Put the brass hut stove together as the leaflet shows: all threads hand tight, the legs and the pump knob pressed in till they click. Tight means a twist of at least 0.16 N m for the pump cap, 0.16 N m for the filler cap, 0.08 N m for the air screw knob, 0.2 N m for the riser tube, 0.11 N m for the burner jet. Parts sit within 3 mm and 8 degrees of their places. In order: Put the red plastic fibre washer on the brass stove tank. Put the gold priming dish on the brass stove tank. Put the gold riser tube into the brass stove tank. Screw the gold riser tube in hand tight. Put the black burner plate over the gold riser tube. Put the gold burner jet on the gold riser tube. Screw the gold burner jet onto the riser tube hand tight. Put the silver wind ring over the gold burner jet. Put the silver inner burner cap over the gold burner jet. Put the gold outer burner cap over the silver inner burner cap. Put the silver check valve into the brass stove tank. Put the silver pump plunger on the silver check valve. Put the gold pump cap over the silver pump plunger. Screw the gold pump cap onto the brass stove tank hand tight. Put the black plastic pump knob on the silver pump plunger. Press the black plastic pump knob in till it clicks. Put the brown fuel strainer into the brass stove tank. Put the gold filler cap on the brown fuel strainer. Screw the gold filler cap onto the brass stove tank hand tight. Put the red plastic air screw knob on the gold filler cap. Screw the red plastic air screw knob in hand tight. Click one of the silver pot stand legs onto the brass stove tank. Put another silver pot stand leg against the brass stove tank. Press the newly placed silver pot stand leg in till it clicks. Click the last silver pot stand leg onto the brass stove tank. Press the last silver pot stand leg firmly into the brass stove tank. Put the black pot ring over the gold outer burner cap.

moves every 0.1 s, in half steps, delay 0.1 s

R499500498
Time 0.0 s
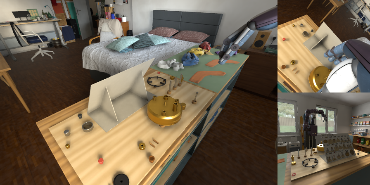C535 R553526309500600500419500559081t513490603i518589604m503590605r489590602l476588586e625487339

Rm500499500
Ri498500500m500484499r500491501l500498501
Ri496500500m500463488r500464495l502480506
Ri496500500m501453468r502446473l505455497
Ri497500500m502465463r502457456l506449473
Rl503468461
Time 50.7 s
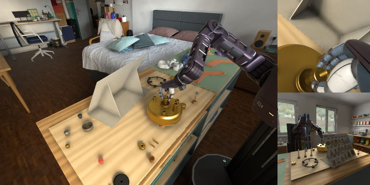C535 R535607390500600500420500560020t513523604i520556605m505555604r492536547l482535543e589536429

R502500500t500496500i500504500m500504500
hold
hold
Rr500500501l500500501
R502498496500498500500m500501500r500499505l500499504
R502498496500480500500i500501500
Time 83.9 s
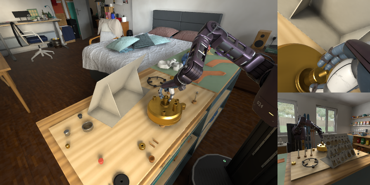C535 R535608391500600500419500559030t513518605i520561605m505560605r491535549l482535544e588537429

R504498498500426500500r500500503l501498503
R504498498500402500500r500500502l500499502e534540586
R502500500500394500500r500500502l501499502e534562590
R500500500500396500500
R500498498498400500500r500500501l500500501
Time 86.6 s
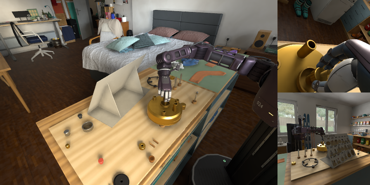C535 R535608391500600499500499400019t512524604i520555605m505556605r492534553l482533548e589565448

R502500500502588500500r500500498
R502500500500598500500e540444524
R502500500498594500500r500500498l501501498
R502500500498590500500
R502500500500590500500e502476492
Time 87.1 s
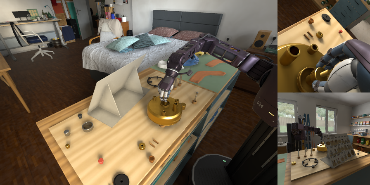C535 R535608390500600500431500427019t512524604i521555605m505556605r492534550l482533546e597553453

R502500500500592500500r500501498l500500498e486508490
R502500500500600500500
R502500500500608500500e462476444
R502500498502608500500e462446420
R502500500502598500500e470432404
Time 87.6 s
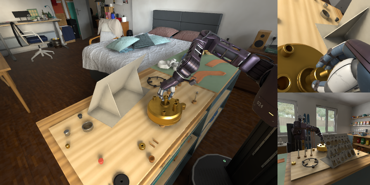C535 R535608390501600499400501507019t513524604i521555605m505556605r492535548l482534543e593549446

R502500500502578500500e482436410
R502498502502544502500m500490496r500501499l500501500
hold
R502500502500502500500
hold
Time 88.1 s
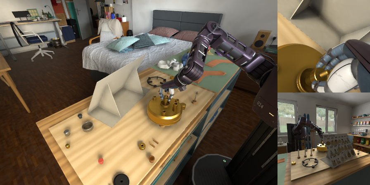C535 R535608390499600500420499559019t513523604i521555605m505556605r492535547l482535543e588538430

Rt501514496i498492498m500494498
Rt500503500i500498500m500499500e504490496
Rt500499500i500502500m500502500
Rt500497500i500504500m500504500
Rt500496500i500505500m500505500
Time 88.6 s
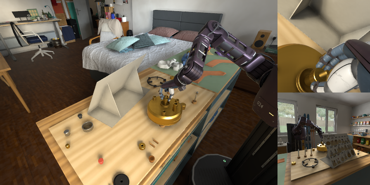C535 R535608391500600500420500560022t513521605i521556606m505556605r492536547l482535543e589536429

Rm500503500
hold
R502498496r500498502l500499501
R502498496500492500500i499501500m500501500r500499505l500498505
R502498498500472500500t499500500r500499504l500499503e512498522
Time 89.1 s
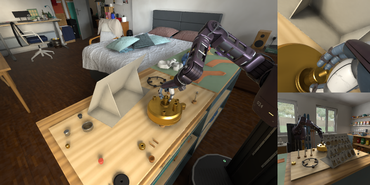C535 R535608391500600500419500559030t513517605i521561606m505560605r492534548l482534543e589536429

R502498498500444500500l500499502
R504498498500414500500r500500502l500500501e526542586
R502498500500396500500
R502500502500394500500l500500501
R502500498498398500500r500500502l500500501
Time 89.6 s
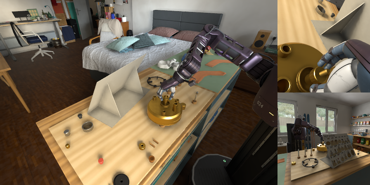C535 R535608391501600500400501495031t512517605i520561606m505561605r492534553l482533547e594543444

R500498496498404502500l500500501
R500498498498410502500r500500502l501500503
R500498500500412500500
R500498498500410500500r500500501
R500500498498406500500
